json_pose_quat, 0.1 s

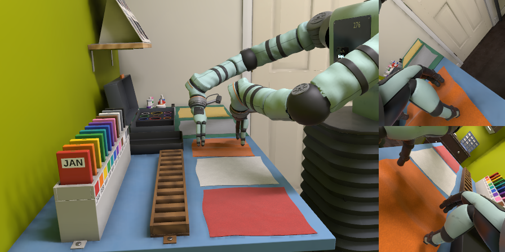R 508 -147 28, 0 0 -100, 11 99 0, 59, tips 13 3 105, 17 75 106, 3 74 105. L 372 -132 28, 1 0 -100, 11 99 0, 58, tips 13 -4 105, 18 -75 106, 4 -75 105. Base. Camera 596 888 345, -4 -97 -25, -100 5 -3
{"right": {"position": [0.508, -0.147, 0.028], "rotation": [0.002, 0.056, 0.998, -0.001], "gripper": 0.059, "thumb": [0.013, 0.003, 0.105], "index": [0.017, 0.075, 0.106], "middle": [0.003, 0.074, 0.105]}, "left": {"position": [0.372, -0.132, 0.028], "rotation": [0.004, 0.054, 0.999, -0.001], "gripper": 0.058, "thumb": [0.013, -0.004, 0.105], "index": [0.018, -0.075, 0.106], "middle": [0.004, -0.075, 0.105]}, "base": [0.000, 0.000, 0.000]}

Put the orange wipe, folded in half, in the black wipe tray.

{"right": {"position": [0.508, -0.147, 0.026], "gripper": 0.047, "thumb": [0.013, 0.009, 0.105], "index": [0.017, 0.069, 0.106], "middle": [0.003, 0.070, 0.105]}, "left": {"position": [0.372, -0.131, 0.027], "gripper": 0.050, "thumb": [0.013, -0.007, 0.105], "index": [0.018, -0.069, 0.106], "middle": [0.004, -0.070, 0.105]}}
